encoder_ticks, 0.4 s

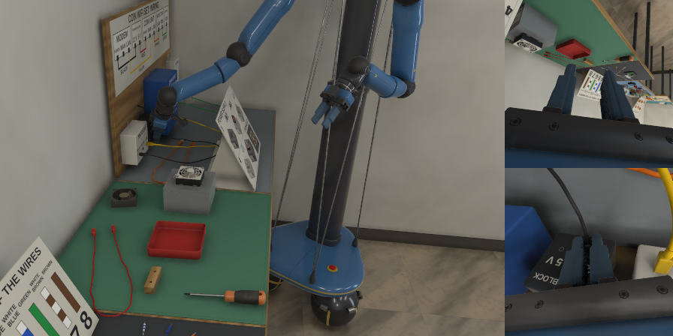R joints 26 32 40 -31 -71 40, 494 -543 83, -18 -46 -87, 79 46 -41, 11. L joints -15 -22 138 0 -71 0, 424 125 298, 68 -19 -71, 26 96 0, 34. Torso joints 838. Base. Camera 1679 656 805, -76 -47 -46, -55 83 6
2349,2408,2498,1691,1235,2501,11,1873,1799,3615,2045,1240,2049,34,838,0,0,2048

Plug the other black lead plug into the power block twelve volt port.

2347,2393,2522,1676,1246,2504,0,1868,1802,3614,2041,1237,2054,34,838,0,0,2048
